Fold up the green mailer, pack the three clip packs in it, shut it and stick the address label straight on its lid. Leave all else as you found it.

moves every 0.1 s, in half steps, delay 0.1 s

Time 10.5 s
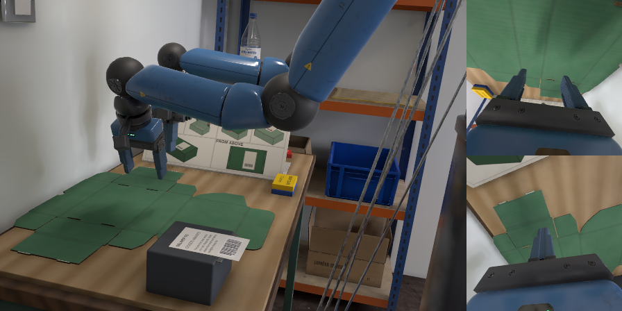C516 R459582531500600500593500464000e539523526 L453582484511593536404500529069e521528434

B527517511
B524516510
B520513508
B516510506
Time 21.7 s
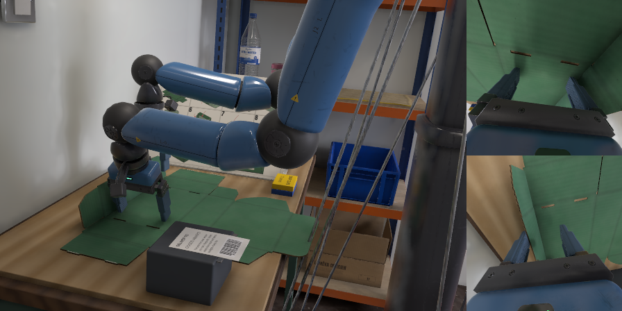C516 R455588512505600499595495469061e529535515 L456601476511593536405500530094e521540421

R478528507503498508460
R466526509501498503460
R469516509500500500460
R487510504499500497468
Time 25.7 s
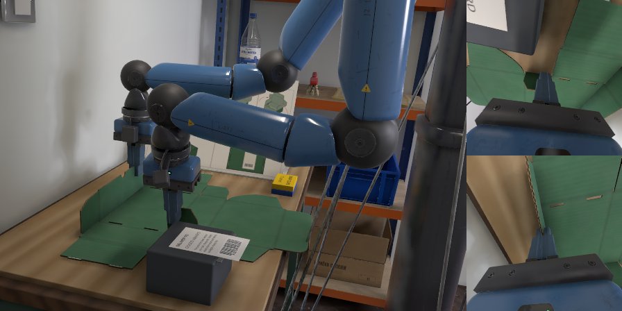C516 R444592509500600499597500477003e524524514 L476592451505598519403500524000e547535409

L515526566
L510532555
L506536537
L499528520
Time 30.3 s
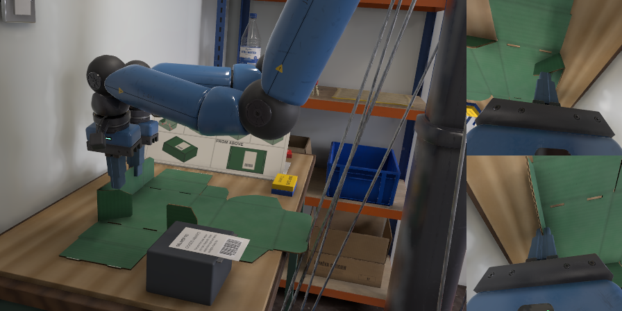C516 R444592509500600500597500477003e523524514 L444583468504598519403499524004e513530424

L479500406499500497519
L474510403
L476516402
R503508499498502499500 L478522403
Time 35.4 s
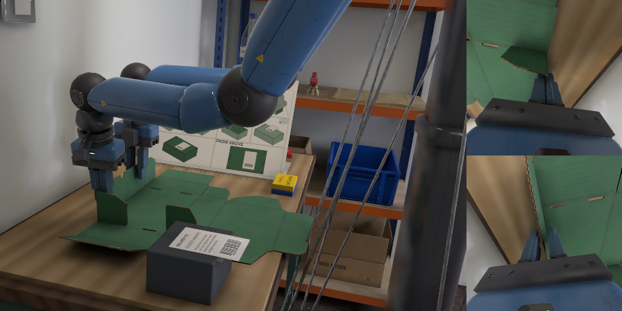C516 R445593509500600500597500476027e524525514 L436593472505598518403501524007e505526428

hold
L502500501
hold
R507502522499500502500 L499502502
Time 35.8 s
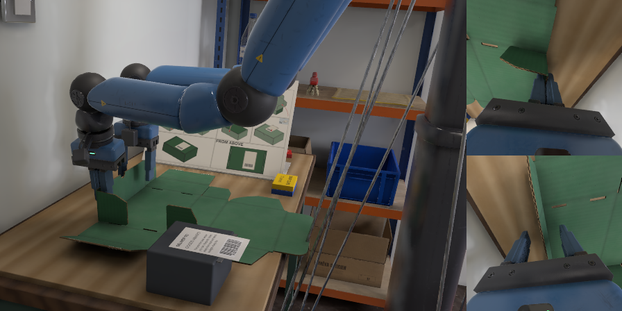C516 R445593509500600500597500476059e524525514 L436593472505598518403501524007e504526428

R521506560495500502500 L497508501
R534508587492500503500 L497510501501498503500
R535510597490500502500
R537510580490500502500
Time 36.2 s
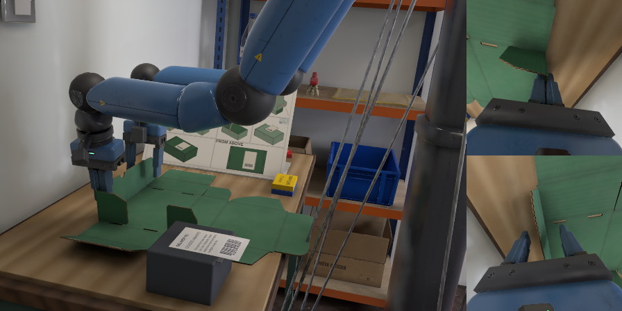C516 R449594520499600497597500476059e529527518 L435593472505598518403501524007e504526428

R543508552492500503500
R553504516493498501500
R558502483493498501500
R555502459493500501500
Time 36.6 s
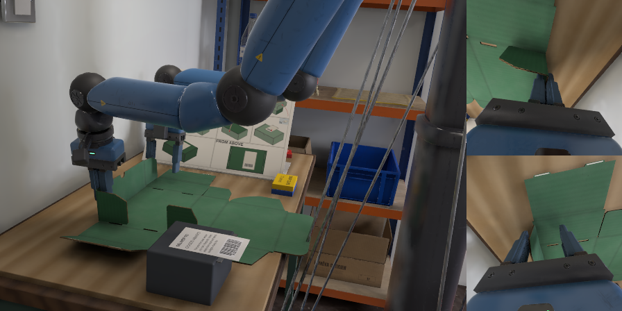C516 R459595532497599489597500477060e539531522 L435593472505598518403501524007e504526428

R542502441493500501500
R522502432493500501500
R502502427493500501500
R486502427493500501500
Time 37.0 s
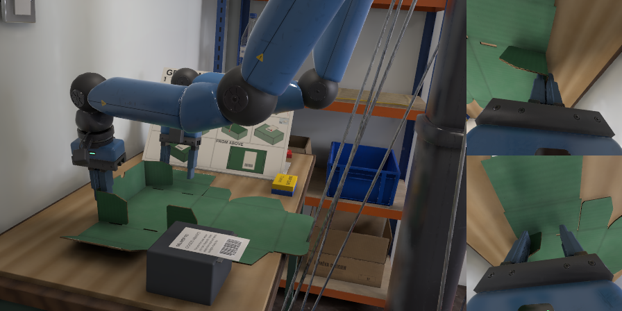C516 R468596520496599484597501477060e549534519 L435593472505598518403500524007e504526428

R471500433493500501500
R460500450493500501500
R448500473493500501500
R464500483493500501500
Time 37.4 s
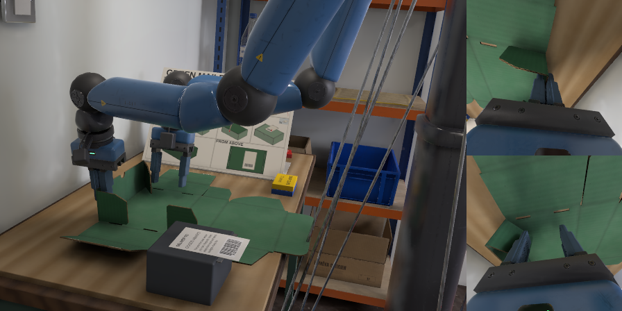C516 R463596506495598480597500476059e546533517 L435593472505598518403500524007e504526428

R505498482493500501500
R544500489492500503500
R567500505492500503500
R573500533496500500493
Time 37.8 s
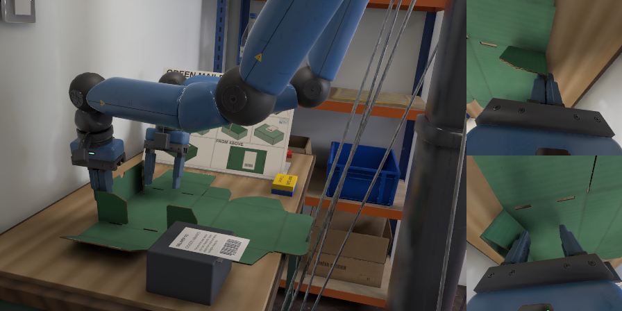C516 R463596502494596474597500476059e546533517 L435593472505598518403501524007e504526428

R568498560497498496500
R561496574504498488470 L498508499502500501500
R560492576513498480500 L498504499504500500500
R560488576518498473460 L498500499507500499500
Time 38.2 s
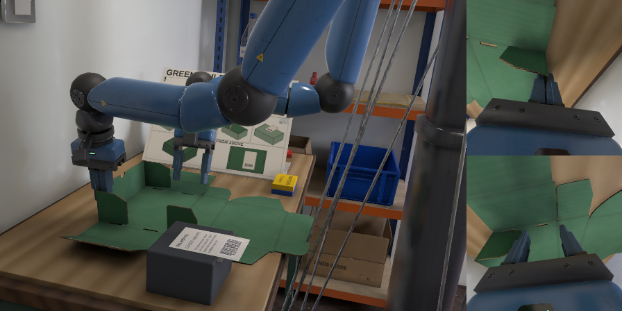C516 R479595514497596473597497477058e559535517 L435593472505598518403500524007e504526428

R561490574521498473464 L497496496507500499500
R552508561519498476471 L497492496507500499500
R540542541513498484500 L499488497507500499500
R523552516506498492500 L500490500506500501500
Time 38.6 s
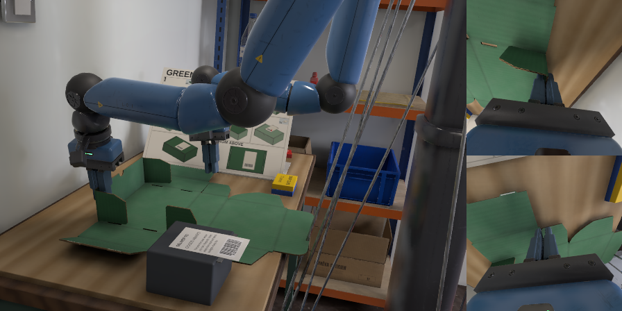C516 R491594528515598486596482477000e560535518 L435592472506597522403501524007e504526427

R506536489
R497508476
R495482475
R494468477 L502504501500498500500
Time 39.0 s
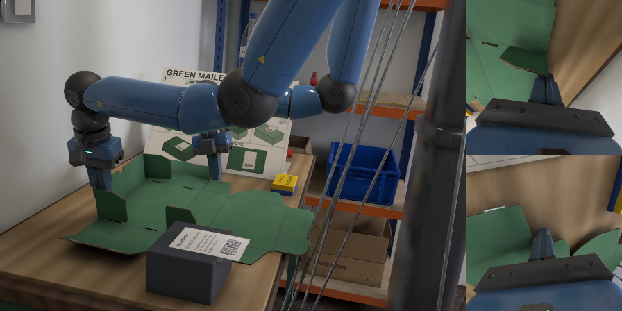C516 R494601528519598489595479477000e560535518 L435591472506597524403500524007e505527426

R493464474 L503510504497498501500
R492466464 L502516505495500502500
R488470453 L502518505492500503500
R486482443 L503516504492498503500
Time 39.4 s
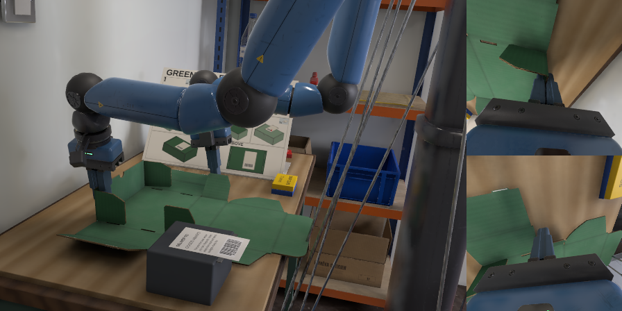C516 R493594522518598489595479477000e561535517 L435593472506597522403500524007e504526427

R486496436
R484508435
R483518437
R484524444
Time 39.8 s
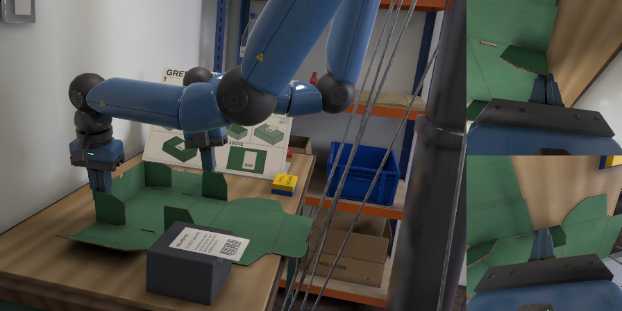C516 R490593509518598489595480477000e558535516 L435593472504598519403499524007e504526428

R488530453
R491532466
R492530480
R508504488496500503535
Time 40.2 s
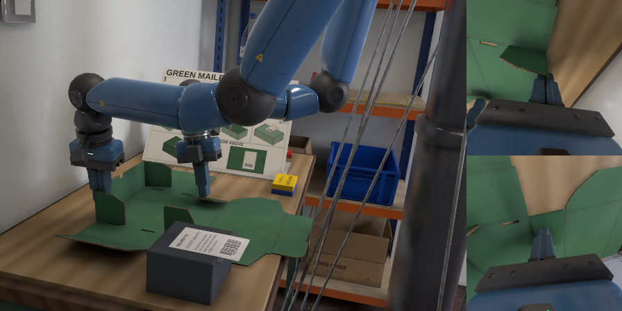C516 R487599498519598489595479477000e555534515 L435593472504598519403500524007e504526428

R531458487493502505500
R556442491493502505540
R574452500497500501540
R581474517507498495540
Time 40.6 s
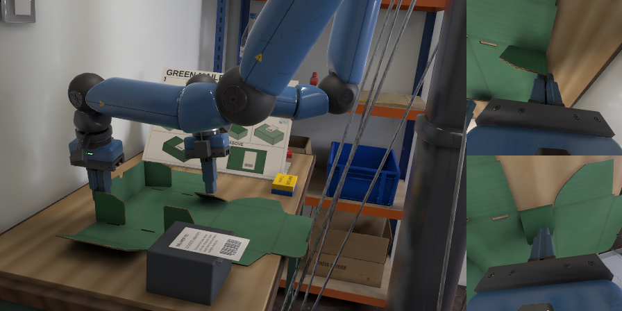C516 R493593495515598485596482477000e563535516 L435593472505598519403500524007e504526428

R575496534516496490536
R555506533515496492500
R525504517509498496500
hold
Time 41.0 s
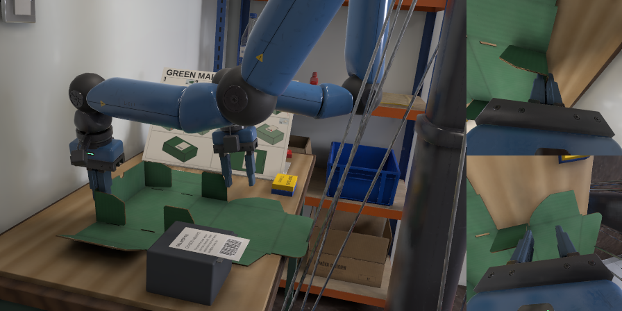C516 R509591500519598494595480477046e576535518 L435593472504598519403499524007e504526428

hold
hold
hold
R499500502
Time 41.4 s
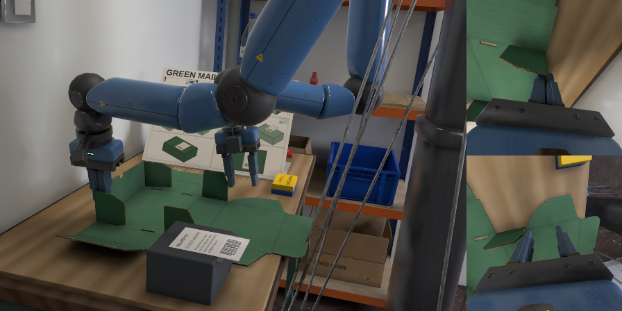C516 R509591501520598496595479477046e576535518 L435593472504598519403500524007e504526428

R501500503
hold
hold
hold
R503504506496504500500
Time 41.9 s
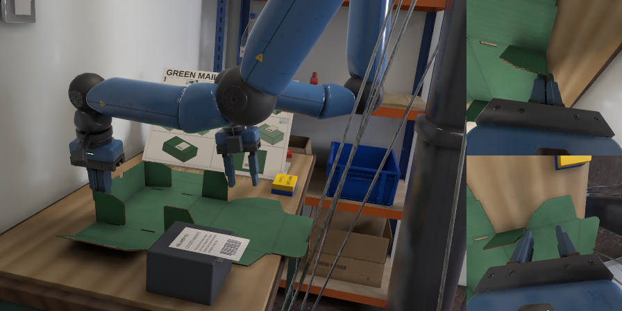C516 R510591501520598496595479477046e576535518 L435593472504598519403500524007e504526428

R504506509492508503500
R487494511492506503500
R467480512493504501500
R458470512492502503500
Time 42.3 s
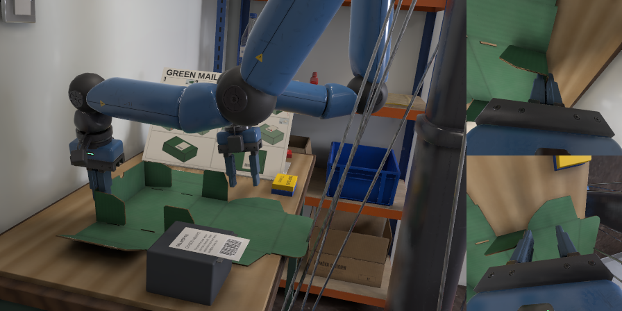C516 R509591502519598491595480475046e578534518 L435593472504598519403500524007e504526428

R458466512492502503500
R453468512490502502500
R451474513489502503500
R448482514488502505500
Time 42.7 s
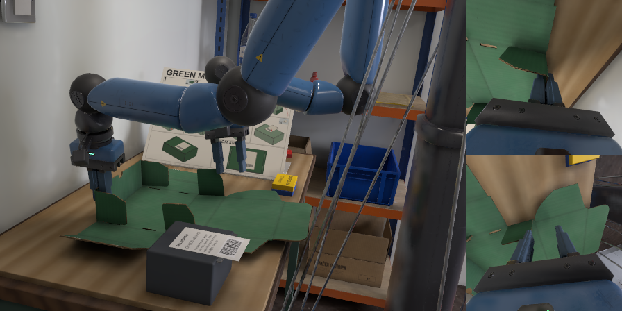C516 R501584505517597483594479474045e570535516 L435593473504598519403499523008e504526428

R449490512489502503500
R465496507494502503500
hold
hold
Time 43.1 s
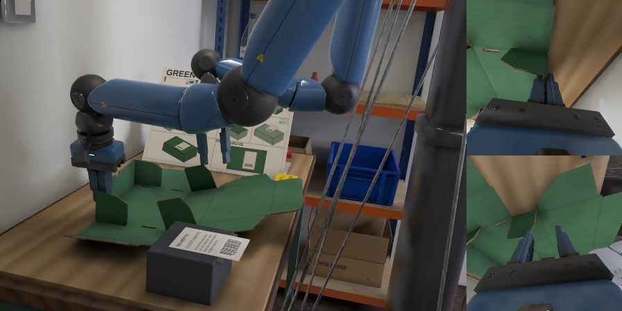C516 R492581508515596476594479474045e562535517 L435594473504598519402499522009e504526428

hold
hold
R500500500
R501500498
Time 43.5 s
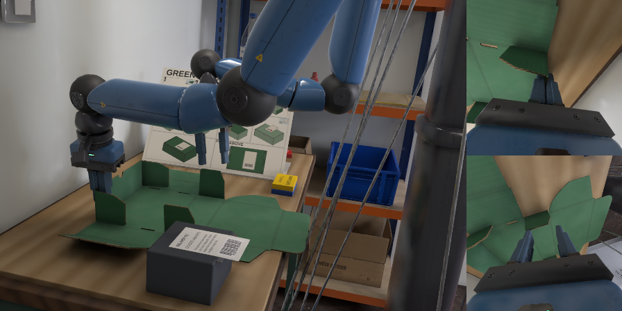C516 R491581508514596476594480474046e562535517 L435594473504598519403499523007e504526428

hold
hold
hold
R502506501504500513505 L503510499
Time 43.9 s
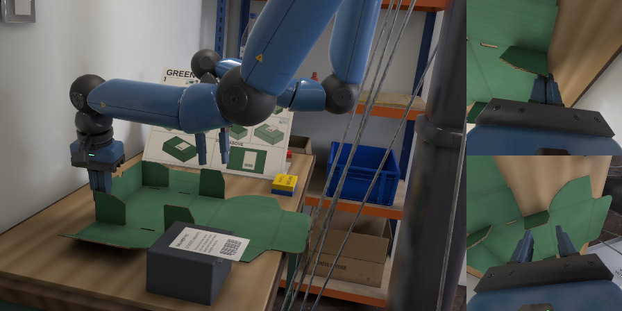C516 R491581507514596476594480474046e562535517 L435594473504598519403499523007e504526428

R501510503509498527509 L503512499
R503510504510498532500 L505514498
R503508504512498533513
R503508504512500533500 L505516498
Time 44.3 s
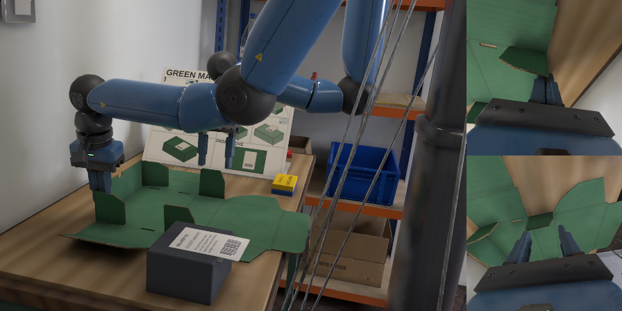C516 R492583508496598483597500475059e572535516 L434594473504598519403499523007e504526428

R500510504511500535505 L505516498
R500510504511498535500
R500508504510498532504
R501506503510500532500
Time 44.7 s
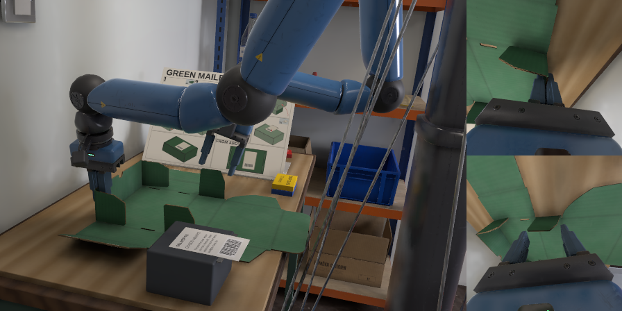C516 R493585509470595491594527477068e588533517 L435594473504598519403499523007e504526428

R501506503510500532500
R499512502507498522500
R497520501502500510496
R495526502502500505500
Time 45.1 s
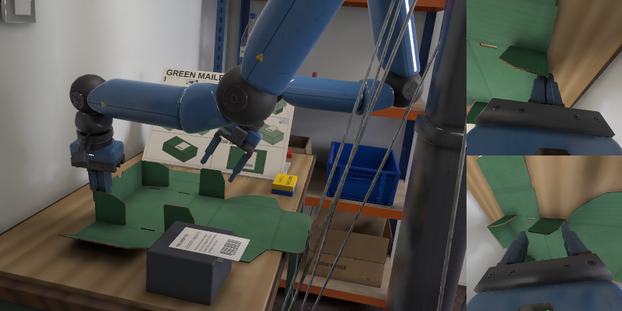C516 R493587509453588497587546480068e599529520 L435594473504598519403499523007e504526428

R493522501501500503494
R487510503497500487500
R485504503493500469500
R480502503491500461500
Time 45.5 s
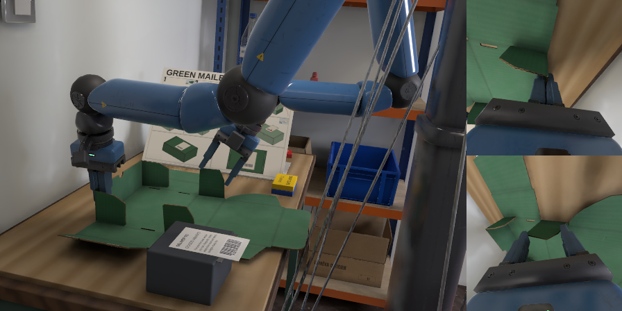C516 R491589510455589496588543479063e598529519 L435594473503598519403499523007e504526428

R479502505490500459500
R479504505493500458500
R480504503492500460500
R480506503490500459500
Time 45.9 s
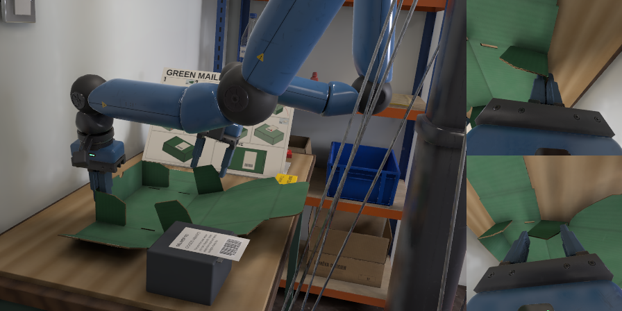C516 R487587510481598491596517477062e580534516 L435594473504598519403499523007e504526428

R479506505490500459500
R479506505492498460500
R478506507492498460500
R478508507491500461500
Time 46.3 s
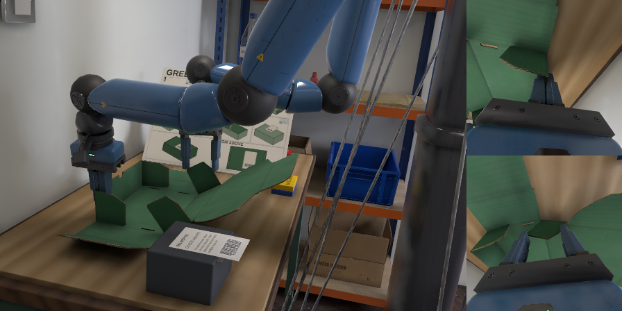C516 R482586511508598484597488477063e559535517 L435594473504598519403499523007e504526428

R479508505493500465500
R487506503496500478500
hold
hold
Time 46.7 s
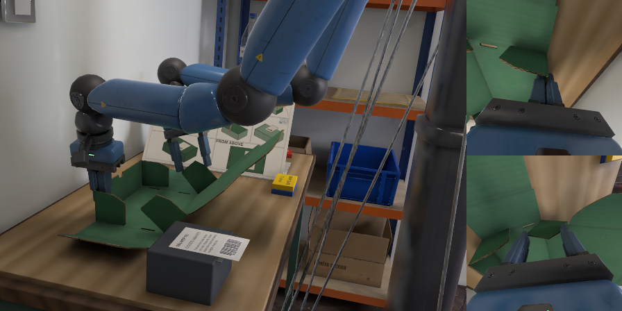C516 R479587512528594479592468478063e543532518 L435594473504598519403499523007e504526428

hold
R477500506491504509500
R456496511484506519500
R451494513491504527500
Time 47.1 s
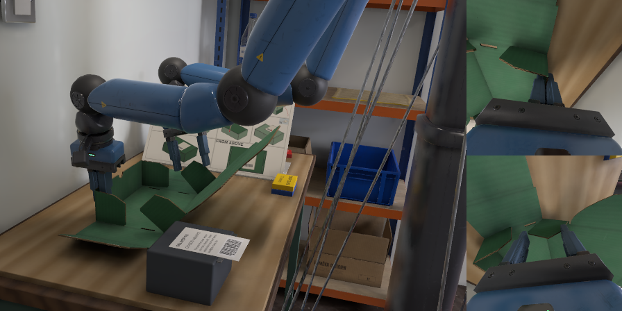C516 R477586513523594475593471478063e542532519 L435594473503598519403499523007e504526428

R455498513501502532500
R460504511507500535500
R464508508508500533500
R470514505504500522500
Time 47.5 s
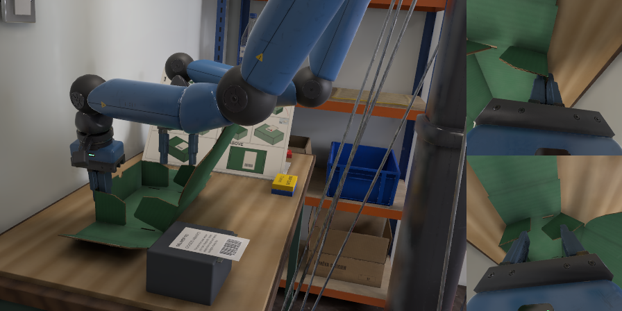C516 R468585515501597475597493477063e545533519 L435594473504598519403499523007e504526428

R478518500
R487516500
R491510500502500501503
hold
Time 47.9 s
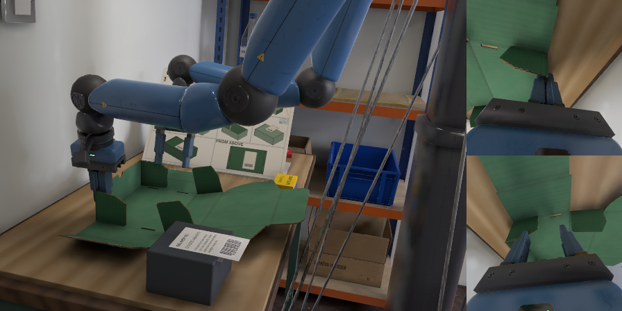C516 R465587515494597476597500477060e547533519 L435594473503598519403499523007e504526428

hold
hold
hold
R498506499501500498506
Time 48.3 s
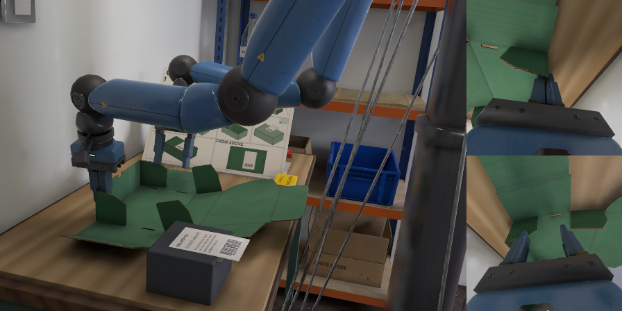C516 R465587515493597477597501477062e547533519 L435594473503598519403499522007e504526428

R521488495505498503500
R547470493511494506503
R565474488511496513500
R570490487513498518500
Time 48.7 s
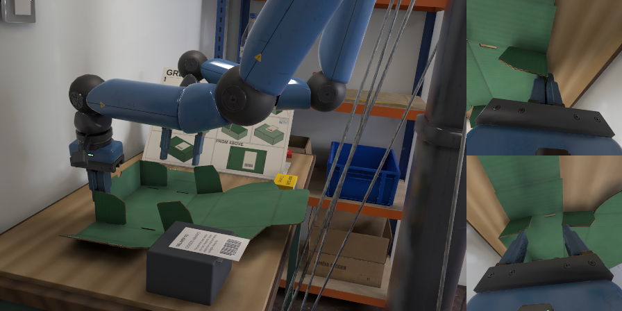C516 R471583514490598482598507479071e554534517 L434594473504598519403500523007e504526428

R573506486513500523500
R567518488510500523496
R542530493508500520500
R517542498503500511496
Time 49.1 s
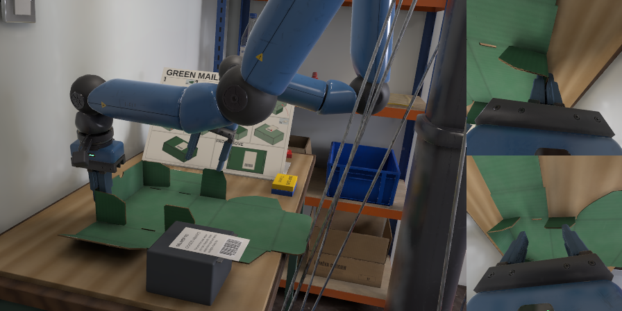C516 R486583512473596491595525481068e579534516 L435594473504598519403499524007e504526428

R501542498498500490500
R490540497494500472500
R478534495490502468500
R474526498490502468500
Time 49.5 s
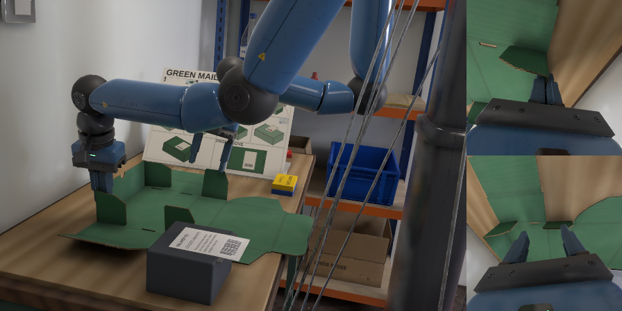C516 R486585513484598491597514481065e577534516 L435594473504598519403499524007e504526428

R469520500492502471500
R463514501493502474500
R465512502493502474500
R467514503493502474500
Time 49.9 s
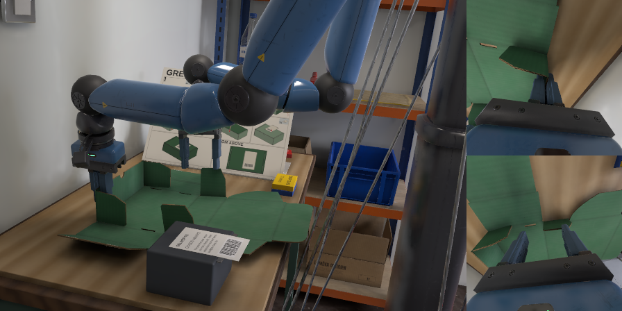C516 R483586512511598485597487481068e557535517 L435594472504598519403499524007e504526428

R469516504493502474500
R470514505495502475500
R478512502496502487500
hold
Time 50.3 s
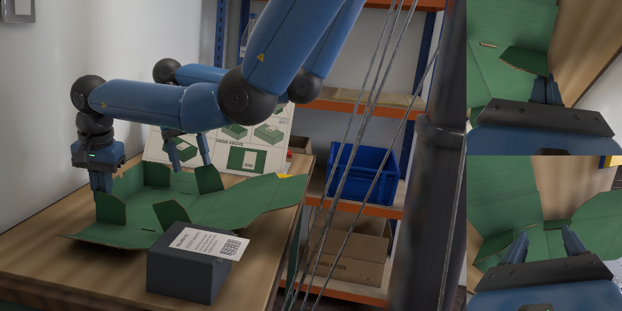C516 R478587513533592480591464482067e539531518 L435594472504598519403499524007e504526428

R493510501
hold
R496506500501502507505
R505490494506504519500
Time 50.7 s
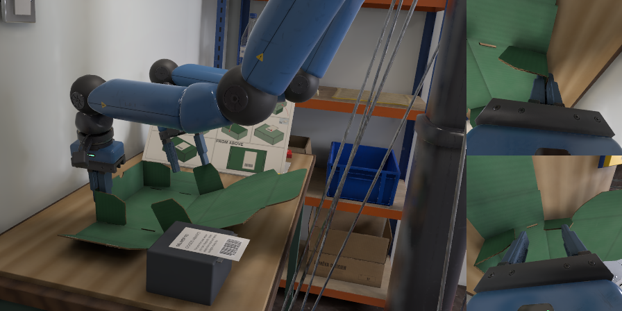C516 R477587513533592479591464482066e537530519 L435594472504598519403499524007e504526428

R518474487511508531500
R531472487510506537500
R540484489508502538500
R539496491508502538500
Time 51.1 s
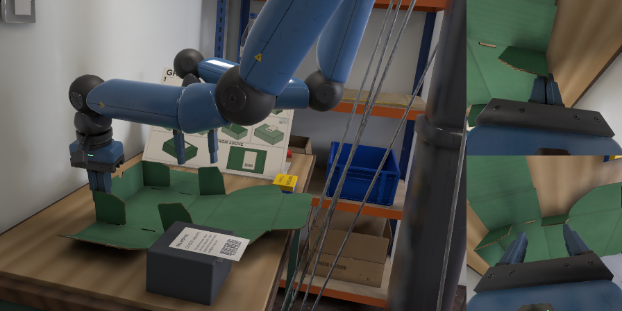C516 R483582511511598485596486476072e552534517 L435594473504598519403500524007e504526428

R531504491506500537503
R521514495507500535500
R513518496506500532500
R506512497502500522500
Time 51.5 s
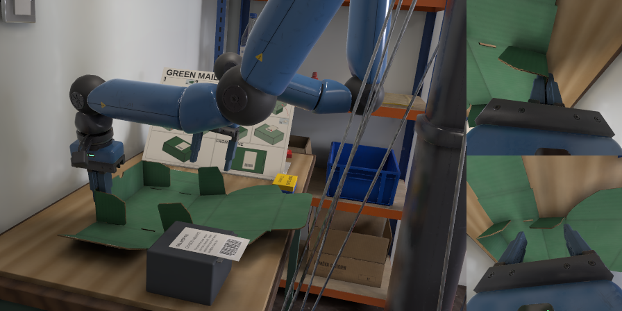C516 R489584509483598491596514476075e576535516 L435594473504598519403499524007e504526428

hold
hold
hold
hold
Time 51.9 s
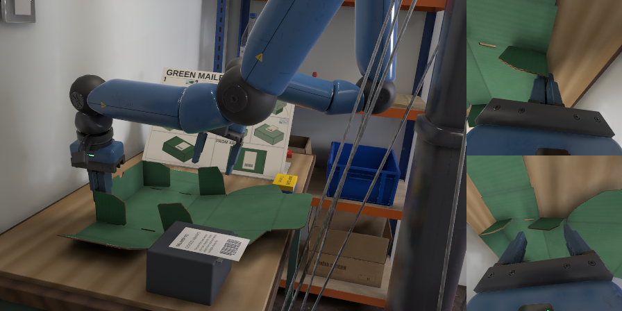C516 R490584509477597491595521476075e583534517 L435594473504598519403499524007e504526428

R499502502
hold
R497502501
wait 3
R502512505501498516491
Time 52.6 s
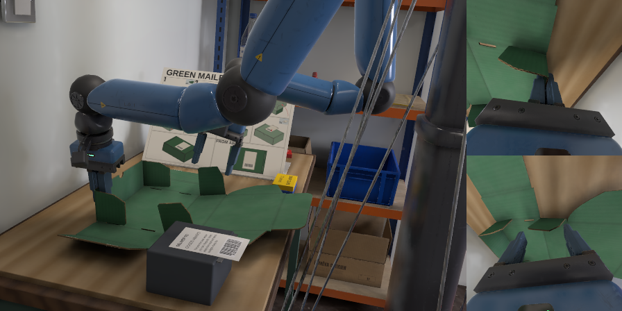C516 R489585509477597491595520476075e582534517 L435594473504598519403500524007e504526428

R504522509500498530489
R505520507500498522500
R501514503
R490508502497500489500
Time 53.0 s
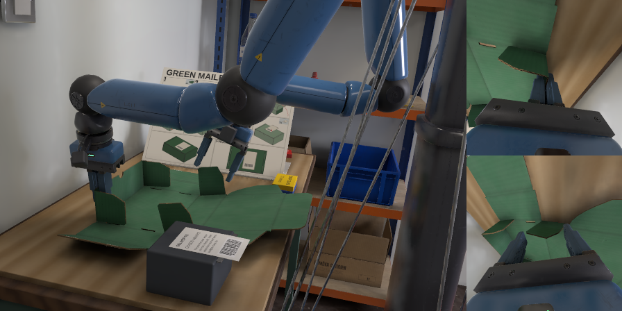C516 R490588510464593491591534477070e591532517 L435594473504598519403499524007e504526428

R483506502494500472500
R480504503492500462500
R480504503492500460500
R480506503491500461500
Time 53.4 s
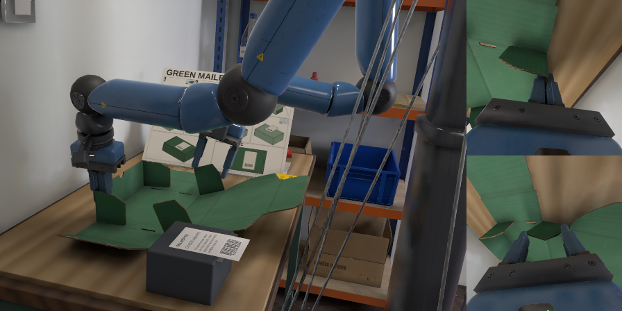C516 R488587511478597488595519476065e580534516 L435594472504598519403499524007e504526428

R482506504491500461500
R481506502491500461500
R481506502492500462500
R480508503492500464500
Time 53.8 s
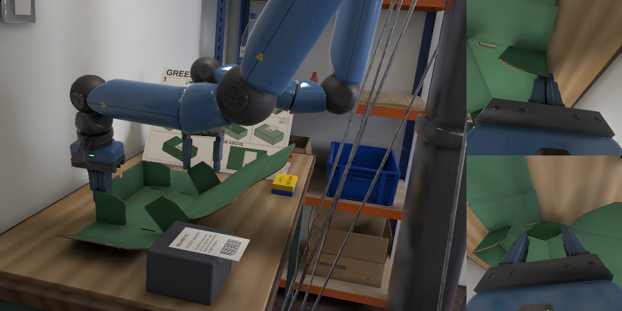C516 R483587512505598481597490476065e559535517 L435594472504598519403499524007e504526428

R482508504491500466500
R490506502496500478500
hold
hold
